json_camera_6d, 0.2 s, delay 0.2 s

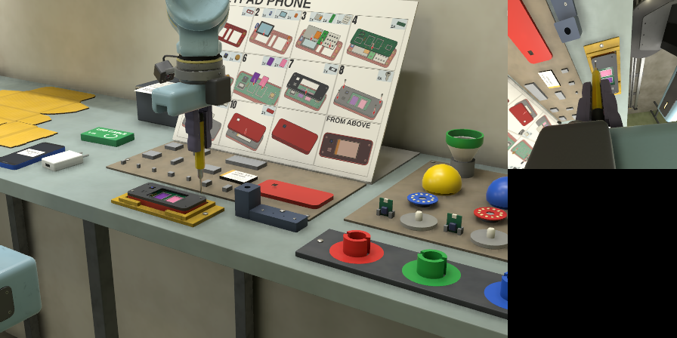R -74 -41 1062, 1 94 33, -61 27 -75, 12. Base. Camera 421, -2 -94 -34
{"arm": {"position": [-0.074, -0.041, 1.062], "rotation": [0.793, 0.194, -0.577, -0.609, 0.266, -0.747], "gripper": 0.012}, "base": [0.000, 0.000, 0.000]}

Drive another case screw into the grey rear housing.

{"arm": {"position": [-0.078, -0.042, 1.063], "rotation": [0.964, -0.098, 0.246, 0.265, 0.317, -0.911], "gripper": 0.000}, "base": [0.000, 0.000, 0.000]}
